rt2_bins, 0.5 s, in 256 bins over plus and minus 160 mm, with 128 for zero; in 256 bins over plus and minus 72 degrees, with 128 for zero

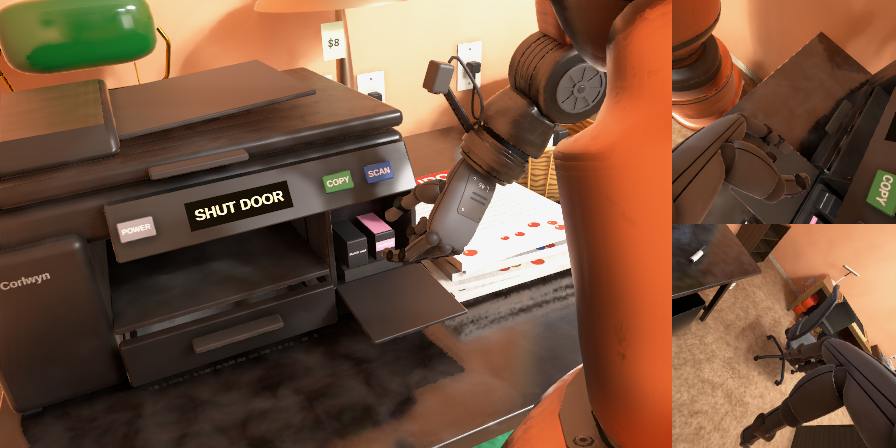R 454 91 331, 0 0 -100, 100 0 0, 81, tips 13 -10 103, 18 89 104, 3 90 105, -11 90 102. L 93 525 152, -39 77 -50, 44 63 64, 18, tips 12 -18 104, 13 -60 105, 5 -36 62, -8 -34 55. Camera -138 65 424, 31 84 -45, 92 -38 -8

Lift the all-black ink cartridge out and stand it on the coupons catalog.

0 128 128 128 128 128 128 0 128 128 128 128 128 128 128 128 128 128 128 128 126 147 106 127 158 87 199 128 128 128 128 128 128 128 128 128 128 128 128
